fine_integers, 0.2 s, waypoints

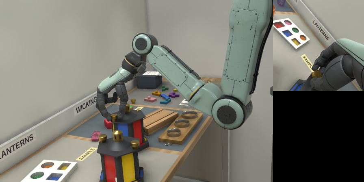R 458 240 141, 0 0 -100, 62 79 0, 18, tips 19 36 149, 31 72 151, 8 73 151, -13 48 79. Base. Camera -517 787 562, 80 -53 -29, -57 -82 -8
45772,24030,14075,-10225,-29671,7,1811,1937,3554,14934,3095,7221,15067,836,7331,15052,-1338,4797,7946,0,0,0

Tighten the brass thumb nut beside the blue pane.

45741,23997,14020,-10212,-29676,12,232,2088,4993,14475,2943,6588,14803,785,6841,14743,-1337,4847,7802,4,0,1
